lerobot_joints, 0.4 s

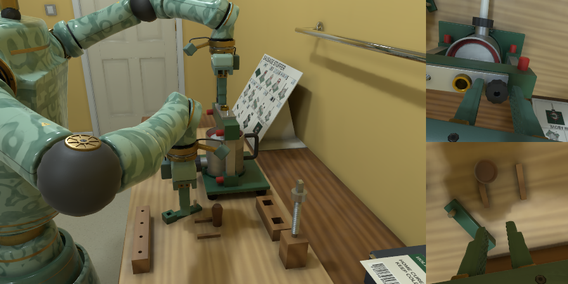R joints 87 49 -87 118 111 -106 -78, 442 -200 69, 0 0 -100, 0 -100 0, 25. L joints 126 8 -112 70 149 -99 80, 568 42 238, 0 0 -100, 8 100 0, 35. Torso joints 254. Base. Camera 412 -822 485, 14 91 -39, 99 -15 -1
{"right_j1.pos": 86.8, "right_j2.pos": 49.0, "right_j3.pos": -86.9, "right_j4.pos": 117.7, "right_j5.pos": 111.1, "right_j6.pos": -105.5, "right_j7.pos": -78.2, "right_grip.pos": 22, "left_j1.pos": 125.7, "left_j2.pos": 8.4, "left_j3.pos": -112.3, "left_j4.pos": 69.7, "left_j5.pos": 149.4, "left_j6.pos": -99.3, "left_j7.pos": 80.5, "left_grip.pos": 32, "t1.pos": 253.9, "forward.pos": 0.0, "left.pos": 0.0, "turn_left.pos": 0.0}

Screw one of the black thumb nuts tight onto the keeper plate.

{"right_j1.pos": 86.8, "right_j2.pos": 49.1, "right_j3.pos": -86.9, "right_j4.pos": 117.7, "right_j5.pos": 111.1, "right_j6.pos": -105.5, "right_j7.pos": -78.2, "right_grip.pos": 22, "left_j1.pos": 125.9, "left_j2.pos": 8.9, "left_j3.pos": -112.0, "left_j4.pos": 70.3, "left_j5.pos": 149.2, "left_j6.pos": -99.0, "left_j7.pos": 80.5, "left_grip.pos": 18, "t1.pos": 253.9, "forward.pos": -0.1, "left.pos": 0.0, "turn_left.pos": 0.0}
